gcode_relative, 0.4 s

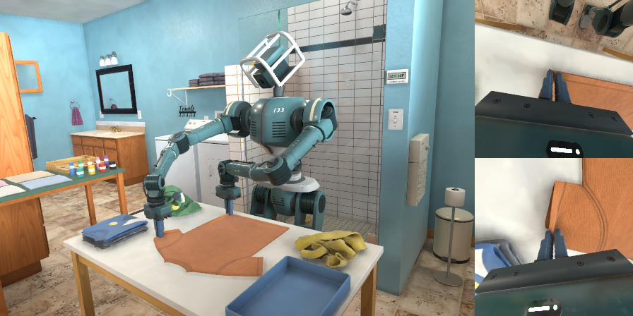R 571 -219 855, 1 1 -100, -1 100 1, 6. L 252 -131 855, 0 0 -100, 0 100 0, 6. Base. Camera 1278 776 1382, -76 -62 -20, -63 78 -5

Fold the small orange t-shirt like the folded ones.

T1 G91 G1 X0.6 Y4.6 Z-0.2 A-0.2 B0.2 C-0.1 S0.0
T2 G91 G1 X-0.1 Y4.3 Z-0.9 A0.0 B0.0 C0.0 S7.1
